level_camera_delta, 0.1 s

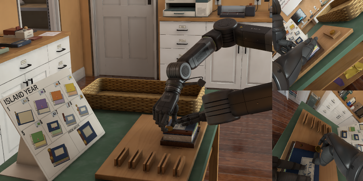R 102 596 1431, 0 100 0, -54 0 -84, 19, tips 17 23 107, 17 71 108, 7 44 74, -10 41 65, -21 39 60. L 239 645 1498, -25 96 14, 84 29 -46, 30, tips 55 -104 75, 26 -143 97, 4 -154 101, -18 -145 97, -39 -120 88. Base. Camera 667, -1 29 96, 100 3 0

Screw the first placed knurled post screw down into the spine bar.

R500500500500460500499t500501500i500499500m500500500r500500500l500500499 L501502500499500499497t500500500i500500500m500506506r500500500l499498497 B500500500
